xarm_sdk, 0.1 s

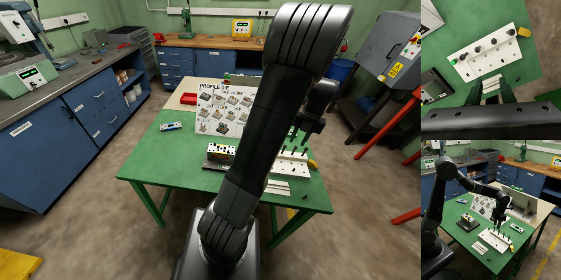R 455 -263 1055, -9 3 -100, -35 -94 0, 33. Base. Camera -88 14 1538, 70 13 -70, 18 -98 0
arm.set_servo_cartesian([455.0, -262.9, 1055.2, 179.9, 5.6, -20.5])
arm.set_gripper_position(255)
base.move(0.0, 0.0, 0.0)

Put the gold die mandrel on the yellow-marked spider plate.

arm.set_servo_cartesian([458.4, -286.1, 1040.7, 179.9, 6.4, -40.5])
